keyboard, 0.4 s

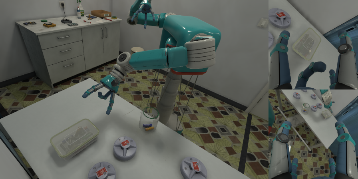R 76 202 1011, -13 65 -75, -92 21 33, 126, tips 0 -73 123, 72 0 123, 0 72 123, -72 0 123. L -114 427 452, -53 63 -56, -43 -77 -47, 47, tips 0 78 121, 76 0 122, 0 17 80, -76 0 122. Camera 615, 6 61 79, 99 -10 0

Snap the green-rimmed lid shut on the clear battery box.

esc
